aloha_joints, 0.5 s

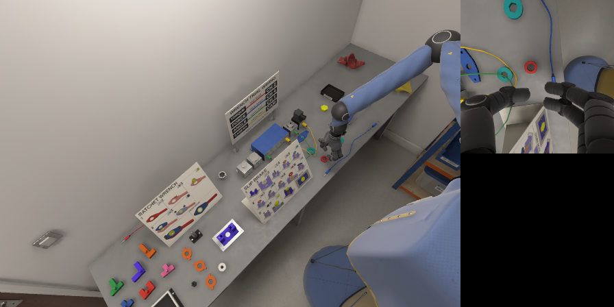R joints 97 36 -125 118 -60 -10 -11, 620 -182 938, 2 0 -100, -100 1 -2, 23, tips 0 -23 159, 15 22 160, -15 22 160. Torso joints 870. Base. Camera 139 512 2245, 51 -14 -85, -47 -87 -14
[1.697, 0.628, -2.181, 2.062, -1.043, -0.176, -0.199, 0.15, 0.000, -0.023, 0.159, 0.015, 0.022, 0.160, -0.015, 0.022, 0.160, 0.870, 0.000, 0.000, 0.000]

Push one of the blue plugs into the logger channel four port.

[1.564, 0.631, -2.187, 2.082, -1.015, -0.313, -0.430, 0.15, 0.000, -0.023, 0.159, 0.015, 0.021, 0.160, -0.015, 0.022, 0.160, 0.871, 0.000, 0.000, 0.000]
